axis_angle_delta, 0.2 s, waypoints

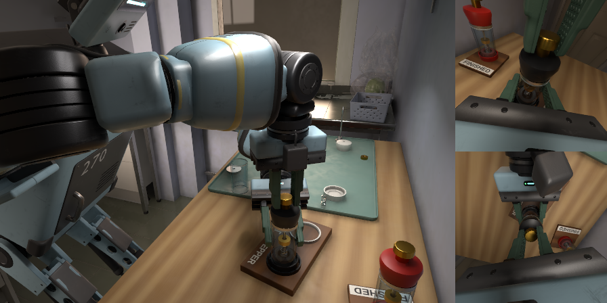R 567 -169 980, 0 0 -100, 93 38 0, 23. L 566 -171 896, 16 -90 -40, -98 -17 0, 46. Base. Camera 579 -619 1272, -22 89 -41, 98 21 -5

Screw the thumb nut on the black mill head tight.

right position: 0.0 0.0 -0.1; rotation: -0.01 0.01 -1.00 42.6; gripper: 1.5
left position: 0.0 0.0 0.0; rotation: 0.05 0.07 1.00 0.3; gripper: 3.8
base: 0.0 0.0 0.0
